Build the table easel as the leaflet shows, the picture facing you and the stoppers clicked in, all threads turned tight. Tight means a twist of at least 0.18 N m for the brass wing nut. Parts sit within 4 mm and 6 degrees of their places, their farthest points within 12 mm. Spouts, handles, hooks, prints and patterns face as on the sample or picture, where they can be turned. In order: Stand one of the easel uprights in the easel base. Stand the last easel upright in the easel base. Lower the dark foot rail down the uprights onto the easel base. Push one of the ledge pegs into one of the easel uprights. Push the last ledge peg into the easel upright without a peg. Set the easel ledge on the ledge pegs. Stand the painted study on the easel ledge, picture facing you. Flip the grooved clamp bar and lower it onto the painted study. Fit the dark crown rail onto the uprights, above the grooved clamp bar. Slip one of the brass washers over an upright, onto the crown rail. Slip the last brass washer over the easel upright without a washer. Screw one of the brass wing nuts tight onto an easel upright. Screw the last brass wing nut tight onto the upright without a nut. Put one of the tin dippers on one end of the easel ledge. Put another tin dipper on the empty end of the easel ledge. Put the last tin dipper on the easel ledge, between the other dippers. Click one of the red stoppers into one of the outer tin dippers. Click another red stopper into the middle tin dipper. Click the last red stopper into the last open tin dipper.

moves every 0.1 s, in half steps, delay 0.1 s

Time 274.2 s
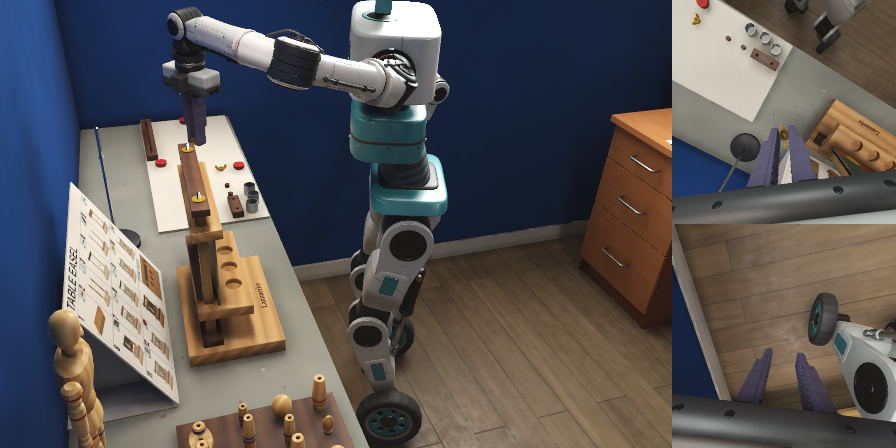C533 R551818735500600500495500400036e586683741 L428659587499600501584501446014e485598539

L507406460498464499500e524464501
L507410460498466499500e522470501
L508424452500466500500e522476497
L511442438500464500500
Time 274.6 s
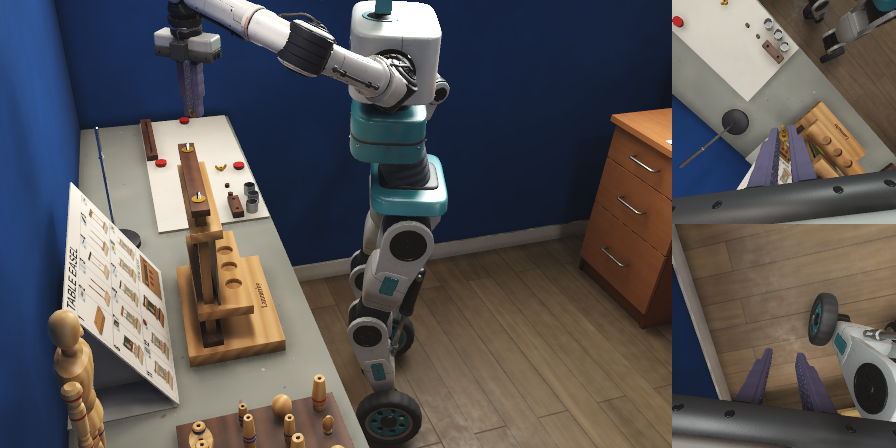C533 R551818735500600500495500400036e586683741 L429639578500600500596501471014e491590539

L514462423500464500500
L515482412498464499500
L517494403498464499500
L518500401498466499500
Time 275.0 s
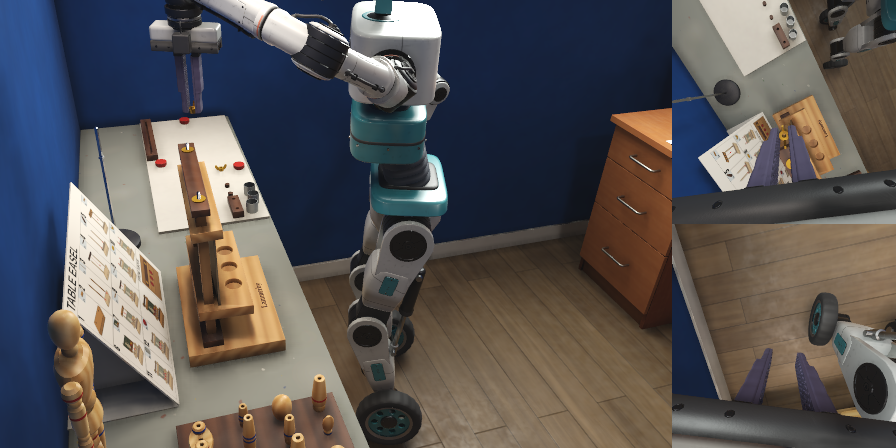C533 R551818735500600500495500400036e586683741 L433632560500600501600500499014e497590534

L519500400498466499500
L518500399498464499500
L518500399499464502500
L518500399499464502500e526510482
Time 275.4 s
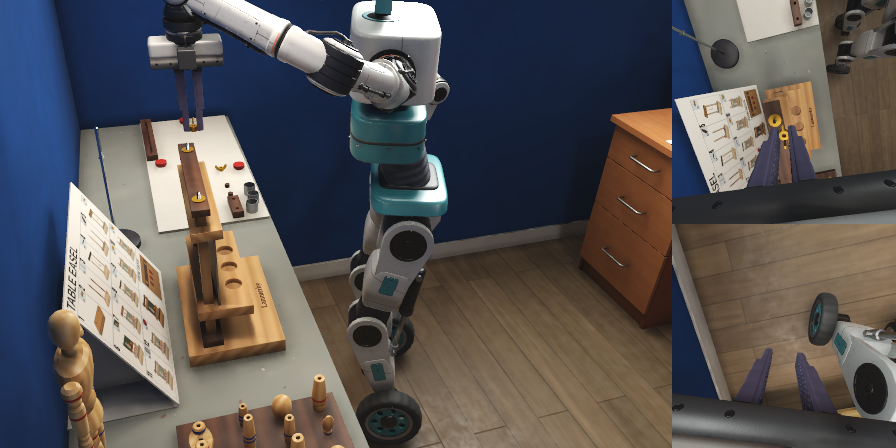C533 R551818735500600500495500400036e586683741 L437632538500600501597500526014e504595527

L519500400498464499500
L518500401498466499500
L516500400498466499500
L516500400498466499500
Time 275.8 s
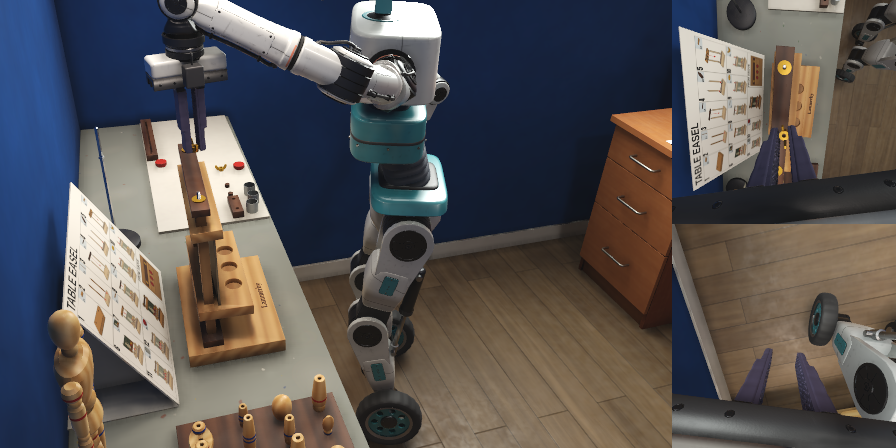C533 R551818735500600500495500400036e586683741 L441632516500600501586500551014e508597524

L516502410497468500500
L513500425497474500500
L508498446497482500500
L504500468497488500500
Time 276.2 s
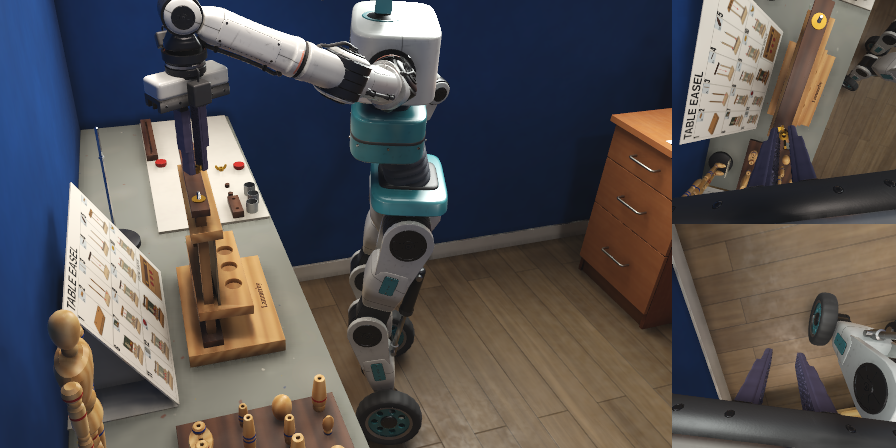C533 R551818735500600500495500400036e586683741 L445632497500600501572499569014e507597525

L501500486
hold
hold
hold
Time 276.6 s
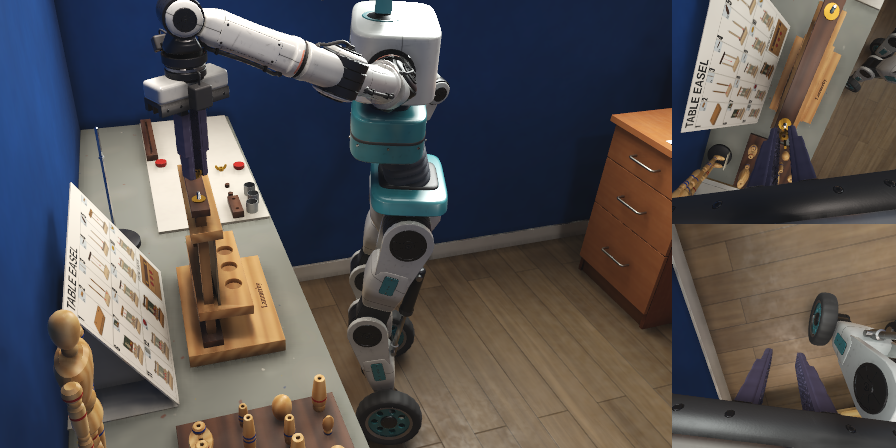C533 R551818735500600500495500400036e586683741 L446632494499600500570500572014e506597525

hold
L500504500
L500510500
L500518500
L500524503
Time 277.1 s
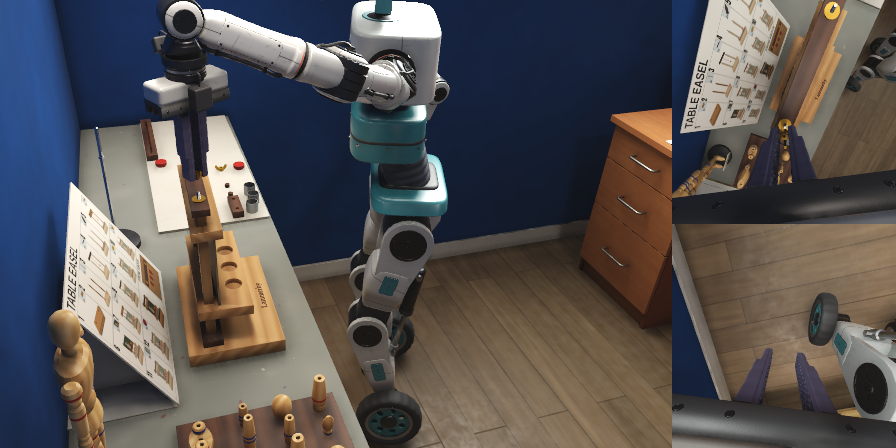C533 R551818735500600500495500400036e586683741 L446633494500600500570500572014e507598525

L500524503
L502522501
L500518500501500498500
L500514500
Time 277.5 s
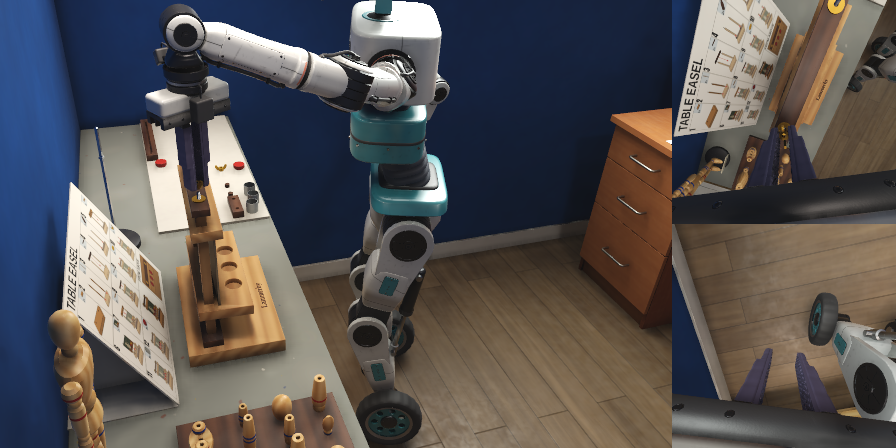C533 R551818735500600500495500400036e586683741 L446638495499600500570500572014e509601522

L500510500
hold
L500502500
hold
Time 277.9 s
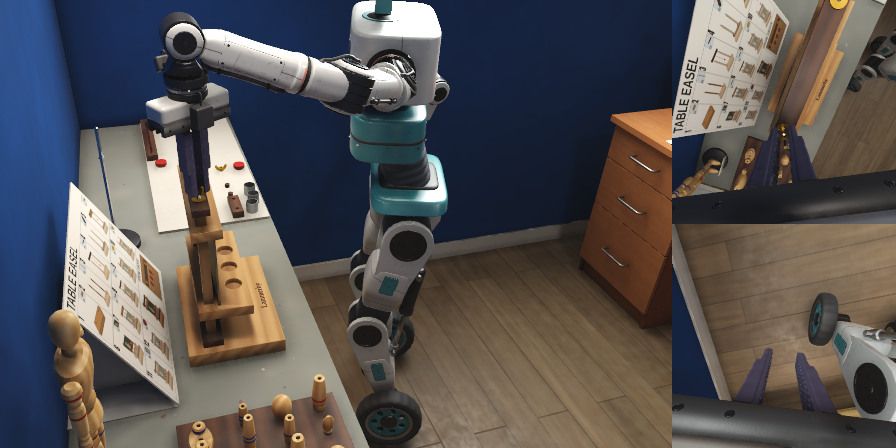C533 R551818735500600500495500400036e586683741 L446641495500600500570500572014e509602522

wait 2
L500504500
L500506500
L500508500
L500506500500504500500
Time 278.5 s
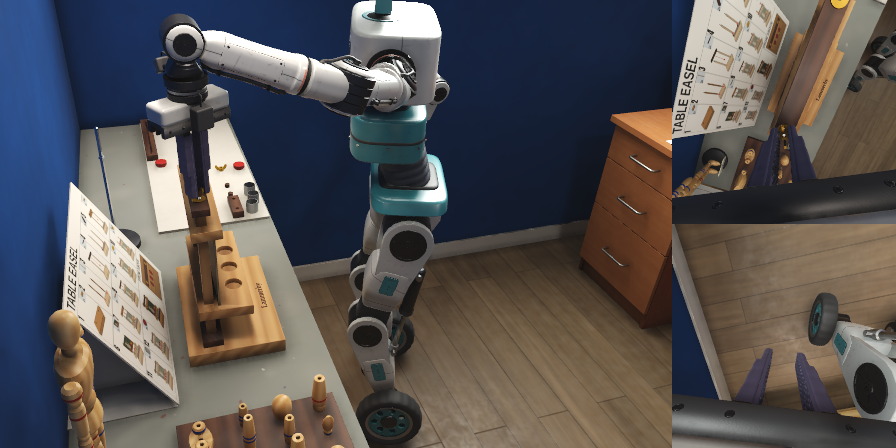C533 R551818735500600500495500400036e586683741 L446641495500600500570500572014e510602522

L500504500500524500500
L500502500500548500500e504496501
L500502500500574500500
L500502500500596500500
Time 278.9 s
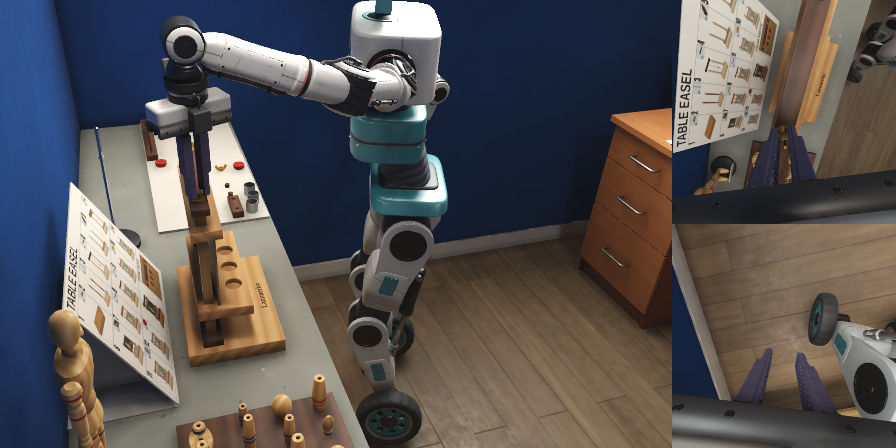C533 R551818735500600500495500400036e586683741 L446642495500600500582500558014e510602522

L500502500500602500500
L500502500500604500500
L498502499500604500500
L498502499500604500500e502496501
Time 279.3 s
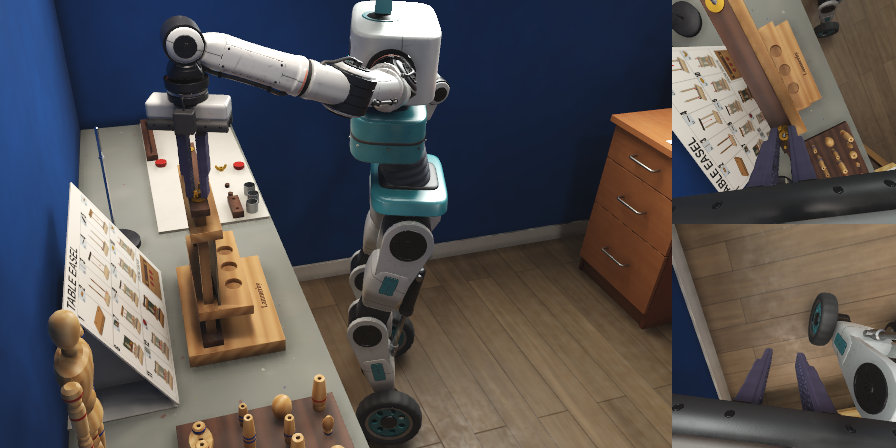C533 R551818735500600500495500400036e586683741 L446642495500600500599500486014e510603521

L500502500500604500500
L500502500500604500500
L500502500501604498500
L498502499501604498500
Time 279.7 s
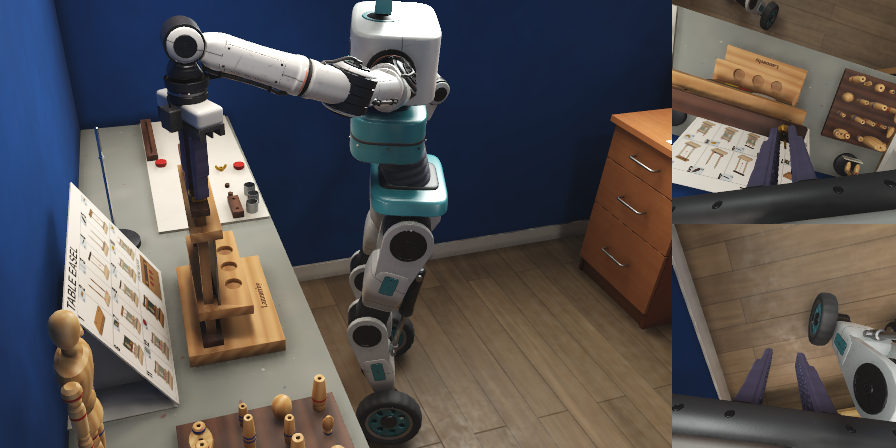C533 R551818735500600500495500400036e586684741 L446642495500600499559499419014e510603521

L498502499502604501500
L500502500502604501500
L500502500500604500500e503496500
L500502500501602498500
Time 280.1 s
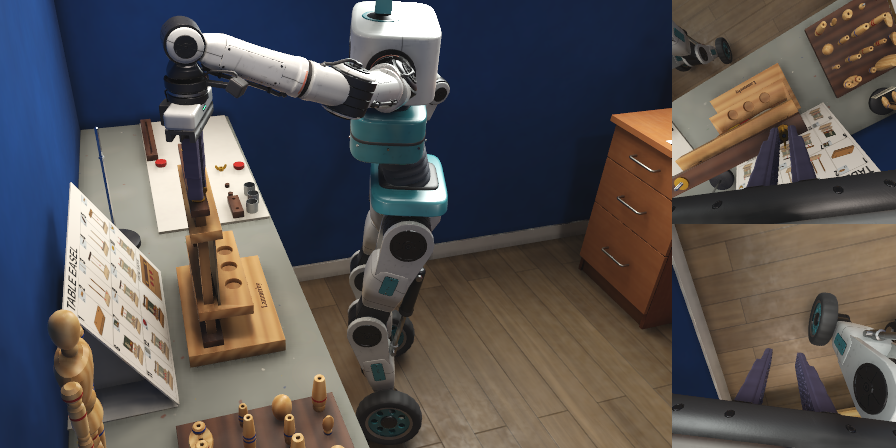C533 R551818735500600500495500400036e586683741 L446642495500600500483500401014e510603521

L500502500501602498500
L500502500500604500500
L500502500500604500500
L500502500501604498500
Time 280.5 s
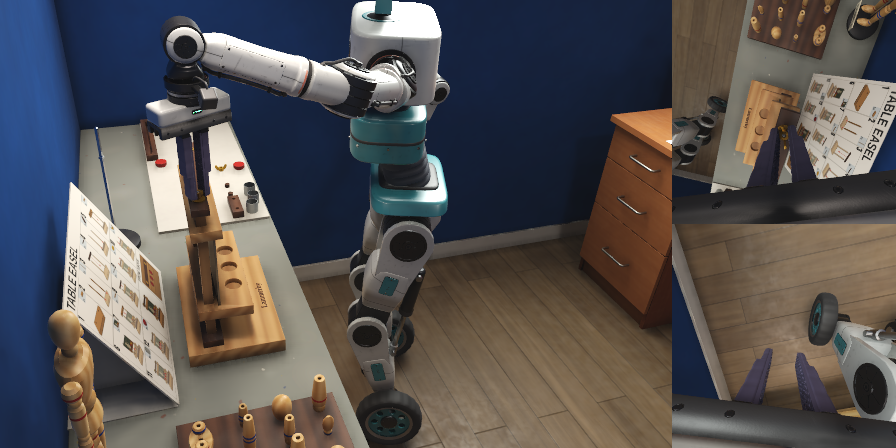C533 R551818735500600500495500400036e586684741 L446642495500600500418500442014e510603521

L500502500501604498500
L500502500500604500500e503494500
L500500500500604500500
L500500500500600500500
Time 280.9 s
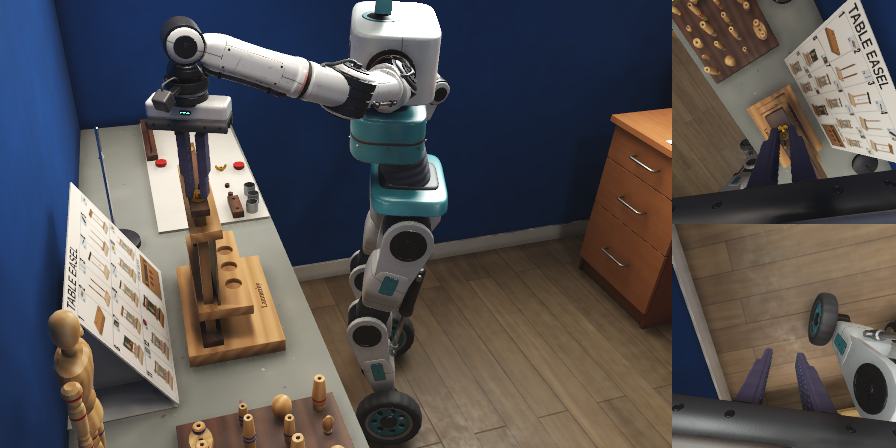C533 R551818735500600500495500400036e586683741 L446642495500600500402500518014e510603521

L500500500500584500500
L500500500500562500500
L500500500500534500500
hold
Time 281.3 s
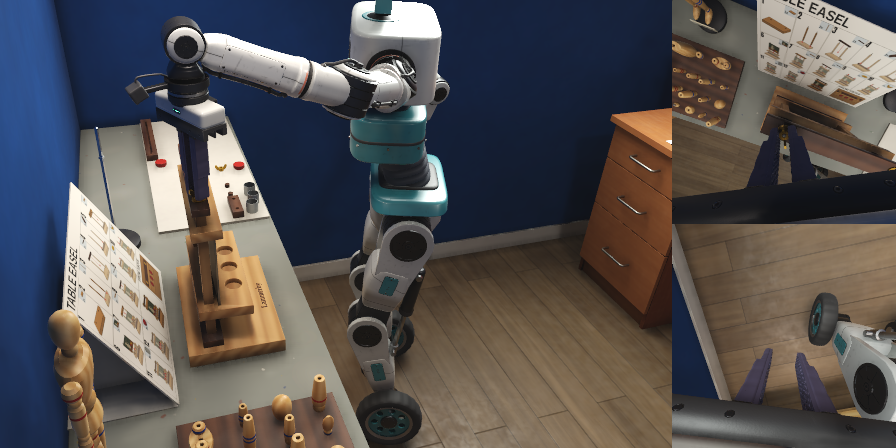C533 R551818735500600500495500400036e586683741 L446642495500600500431500573014e510603521

L500500500500502500500
hold
hold
L500500500500500500529
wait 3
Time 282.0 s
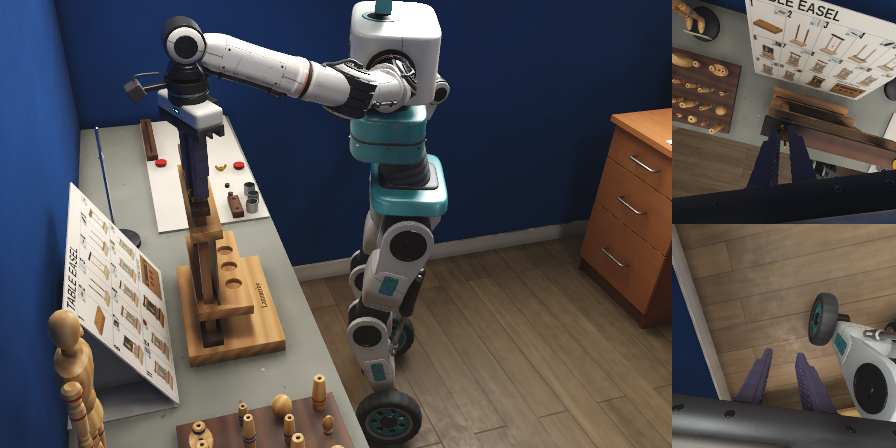C533 R551818735500600500495500400036e586683741 L446642495500600500435500576014e510603521

hold
hold
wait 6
L500500500500496500500
L500500500500476500500
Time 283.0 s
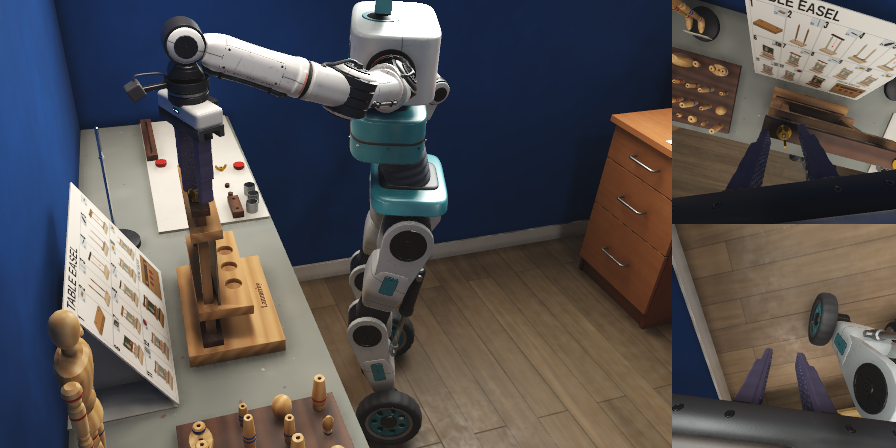C533 R551818735500600500495500400036e586683741 L446642495500600500435500576043e510603521

L500500500500452500500
L500500500500426500500
L500500500500406500500
L500500500500398500500
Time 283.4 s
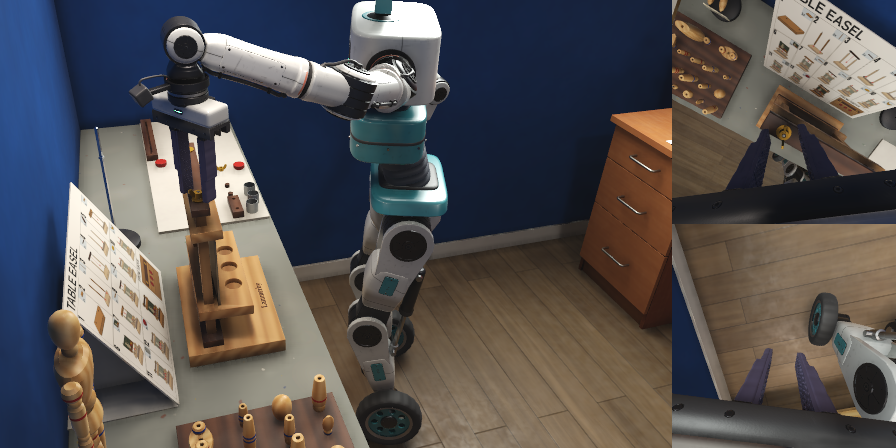C533 R551818735500600500495500400036e586683741 L446642495500600500413500549043e510604521

L500502500500396500500e502494501
L500502500500396500500
L500498500500398500500
L500500500500398500500
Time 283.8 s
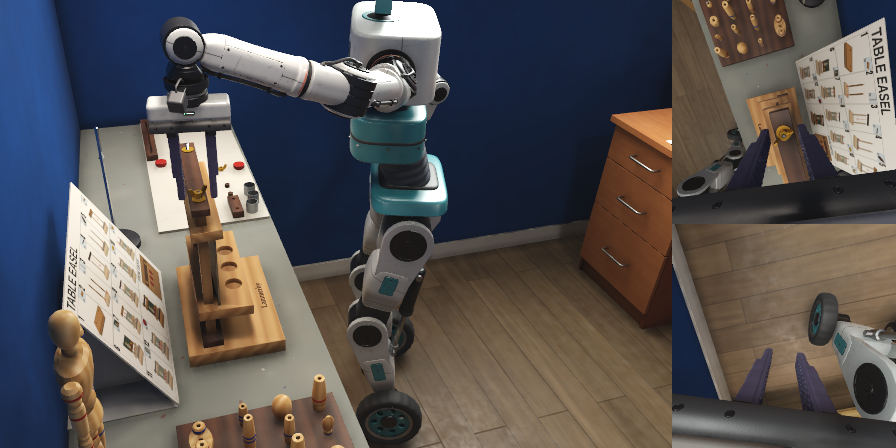C533 R551818735500600500495500400036e586683741 L446642495500600500404500473043e510603521

L500500500499396502500
L500500500499396502500
L500500500500398500500e503494502
L500500500500398500500
